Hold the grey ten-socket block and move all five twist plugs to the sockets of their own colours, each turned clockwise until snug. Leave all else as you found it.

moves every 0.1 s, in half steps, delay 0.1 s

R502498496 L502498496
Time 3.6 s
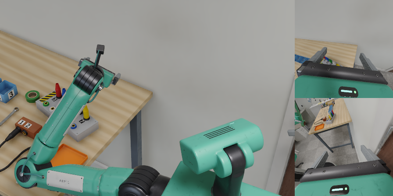C542 R626798545424548543553511584110e683838459 L461769585512548587589535469110e406815505

Re516486490
Re537462474
Re548444466
R502498496e549438464
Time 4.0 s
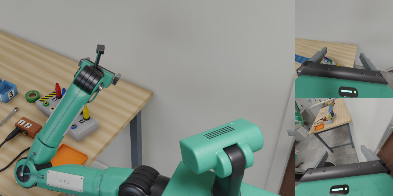C542 R626798545424549542553511584110e690831454 L461769585512548587589534469110e406815505

Re546434465
Re540434468
Re534434472
Re527438476
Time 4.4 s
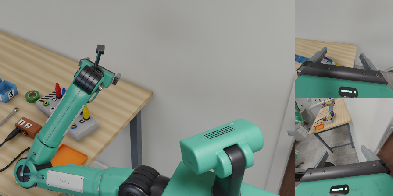C542 R626798545424549542553511584110e699817447 L461769585512548587589534469110e406815505

R499498497502500501460e521442479 L501496498500500500460
R496500498 L512498503499506497460
R490504497500500500500 L526500510496514494460
R479514498 L549502522493526488460
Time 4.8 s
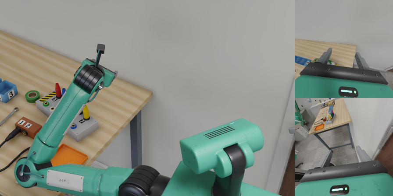C542 R625798545423548543553511584070e702810444 L464769586517549586588532464067e406814506

R465518499497500501500 L574500532490538480465
R452524499495502506500 L592494538487546467500
R440532500491504509500 L601486540486548455500
R431536500488504512500 L593470541487542445500
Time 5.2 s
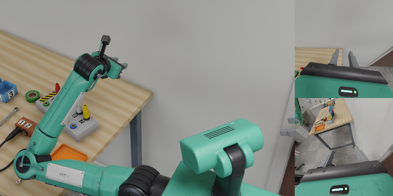C542 R615804546422547542554516583070e700813447 L482768594553548570577509436032e406807509

R424538501487504514500 L578456545487534436500
R420540501483506516500 L555442551487524431500
R421540502480506519500 L534434559488514429500
R422538500479506521500 L509428569489502428500
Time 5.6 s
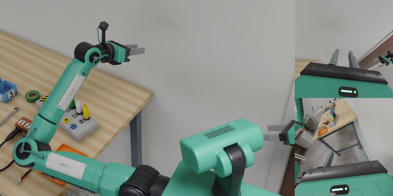C542 R598813547418543539554533577070e695818454 L495757606582521553557469424032e406798513

R422538500478508523500 L486428578489490428500
R421536502477508524500 L461434588486482429500
R423536503477508524500 L444444593484474432500
R423536503475508523500 L425458595482468438500
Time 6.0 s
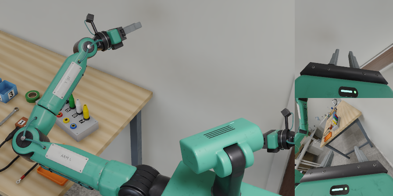C542 R581821548414535537550555567070e689826461 L488744625577485562540435435032e407789515

R425534503475508523500 L414472589481466444500
R434528503479508521500 L415488579483466454500
R444524501482506518500 L423502562483468463500
R450522502483506516500 L426508551483470467500
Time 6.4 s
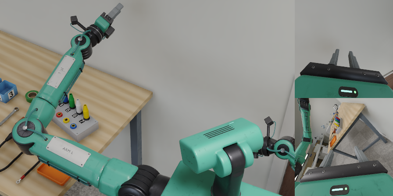C542 R566828549411527536543572554070e681834467 L471741643553472580526416453032e408783516

R442526505480508519500 L417520551477468464500
R429528508478508523500 L401538556470464461500
R420532508475508523500 L391554554467460459500e504500511
R420532510475508523500 L391568545462460459500e505498507
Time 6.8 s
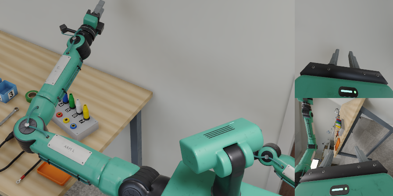C542 R551835551409519537533586538070e671841472 L451749655524479595510403476032e408783517

R422532509475508523500 L400590531456462463500e504492502
R421532511477508524500 L407596517453464464500e503488504
R423530511478508523500 L422608500449468464500e502494501
R421530512479508521500 L435620488444472464500e502496501
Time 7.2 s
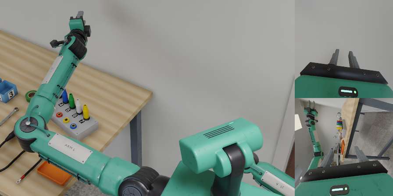C542 R534842554408509539518596520070e657850476 L431771661497511599484402511032e409783517

R421528515480508517500 L454624471442480465500
R421528517483506516500 L471624455440486464500
R422526518484506514500 L490620437438492463500
R422526518487506514500 L508612424438496463500
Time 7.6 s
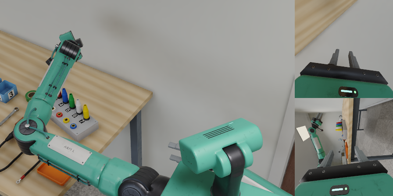C542 R517848558410503543506600506070e641857480 L424798652496554584457423547032e408786516

R421524520488504510500 L521600408439504461500
R420524523492502507500 L530586392441510460500
R423520525496502505500 L532566380446514460500e489550477
R428518525e412506511 L531548373450518462500e492558471
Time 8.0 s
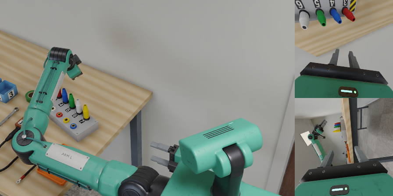C542 R500854564410500544500600500070e622862482 L429817631520582554444464575032e406796512

R443512521e425500508 L522530373458518468500e494564471
R458508517e440500504 L511516383466518474500
R474504512e461498503 L504508411476514481500
R483502507e477494506 L500502440485508490500e497520483
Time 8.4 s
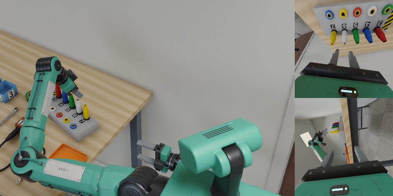C542 R490856568410500544500600500070e609862483 L432823607542586528450495587032e405810505

R492500503e488492510 L499498466491504496500e496504489
R496498500e494492508 L501498480
Re496494507 L499498488
R498496499
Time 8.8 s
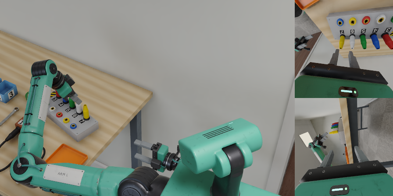C542 R488857569410500545500600500070e608861484 L431823602544587524452500588032e404811503

hold
hold
R502498496
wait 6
R502496496 L503494495
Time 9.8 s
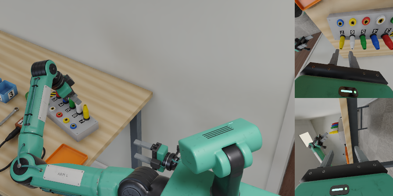C542 R488857569410500545500600500070e608861485 L431823602544587524452500588032e404811503

R503494495
hold
hold
hold
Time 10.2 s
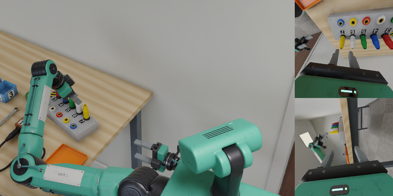C542 R488856569411500545500600500070e609860485 L431823602544587524452500588032e404812503

R499494497 L513504500
R499492497 L526512502
R498488499 L538530505
R498488499 L539548506
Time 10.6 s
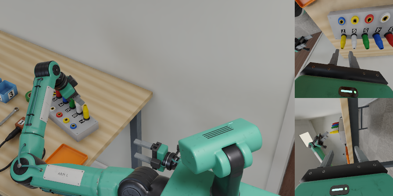C542 R488855569411500545500600500070e609859486 L436826603544587524452500588032e404812503

R498488499 L526566502499500497500
R501488498 L508572497
L500562496500500500500e499512488
L502544496
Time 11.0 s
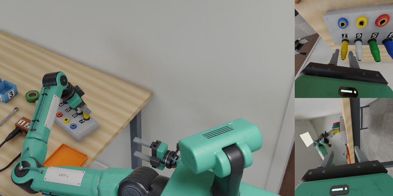C542 R488854569410500545500600500070e610857488 L439841604544587523452501588032e405816501

L502524496
L501512498
L501502498
hold
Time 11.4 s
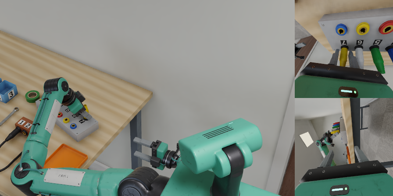C542 R488854569410500545500600500070e610857487 L439845604544587524452501588032e405817500

L502496496500500500468
hold
hold
hold
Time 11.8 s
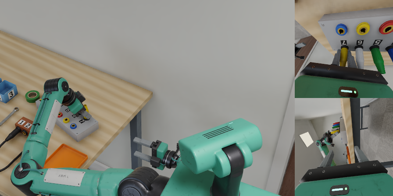C542 R488854569410500545500600500070e610857488 L439845604544587524452501588021e405817500

hold
L499494497
L502492496
L504492495
L511492492
L522492486
L533492483
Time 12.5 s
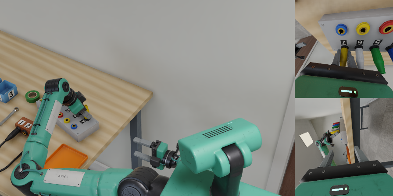C542 R488854569410500545500600500070e611857488 L441845603544587524452500587021e405818499

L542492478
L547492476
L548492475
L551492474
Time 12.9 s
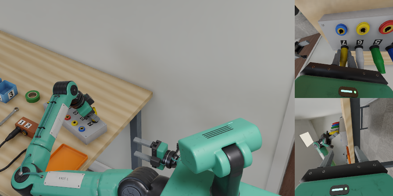C542 R488854569410500545500600500070e611857488 L451845599544587524452501587021e405820498

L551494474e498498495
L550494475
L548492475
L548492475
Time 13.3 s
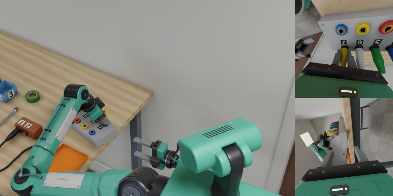C542 R488854569410500545500600500070e610857487 L461845594544587524452500587021e405820496

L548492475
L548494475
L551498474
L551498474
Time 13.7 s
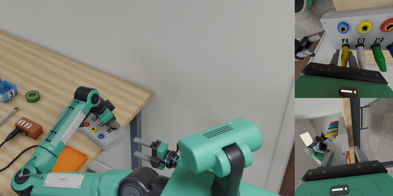C542 R488854569410500545500600500070e610857487 L471844589544587524451500587026e405820497

L550498475e497490505
L545498477e497488505
Re494502499 L536498480e499490506
Re494502499 L530498484e499492506
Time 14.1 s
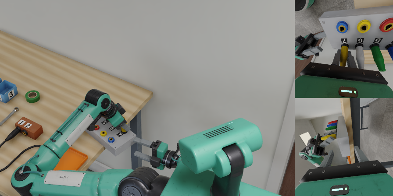C542 R488854569410500545500600500070e610858487 L481844585544587524452500587021e405819498

Re496502500 L521498488e499494506
Re496500500 L513498491e500496504
Re496500500 L507498495e499498502
Re496500500 L504498495e499498502
